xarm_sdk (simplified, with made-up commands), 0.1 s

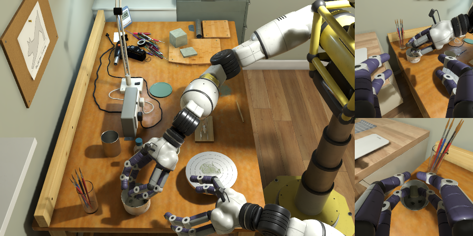R 992 223 118, 70 42 -57, 51 -86 0, 17, tips 29 -22 235, 29 21 235, -29 25 235, -29 -25 235. L 807 365 193, 70 -59 -41, -64 -77 0, 151, tips 29 88 234, 29 -89 234, -29 -88 234, -29 89 234. Camera 944 1108 1387, -11 -70 -71, -99 16 -1
right.set_servo_cartesian([991.6, 223.0, 117.7, -180.0, -55.0, 30.8])
right.set_gripper_position(72)
right.move_thumb(29.5, -21.6, 234.9)
right.move_index(29.5, 21.0, 234.6)
right.move_middle(-29.5, 24.6, 235.1)
right.move_ring(-29.5, -24.9, 235.4)
left.set_servo_cartesian([806.8, 365.3, 192.7, 179.8, -66.0, -39.8])
left.set_gripper_position(638)
left.move_thumb(29.5, 88.3, 234.4)
left.move_index(29.5, -88.8, 234.3)
left.move_middle(-29.5, -88.3, 234.5)
left.move_ring(-29.5, 88.7, 234.4)

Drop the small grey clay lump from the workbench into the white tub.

right.set_servo_cartesian([991.5, 222.9, 117.5, -180.0, -55.0, 30.8])
right.set_gripper_position(106)
right.move_thumb(29.5, -30.1, 237.4)
right.move_index(29.5, 30.0, 237.1)
right.move_middle(-29.5, 30.1, 237.1)
right.move_ring(-29.5, -30.4, 236.9)
left.set_gripper_position(637)
left.move_thumb(29.5, 88.2, 234.4)
left.move_index(29.5, -88.4, 234.3)
left.move_middle(-29.5, -88.4, 234.4)
left.move_ring(-29.5, 88.4, 234.4)
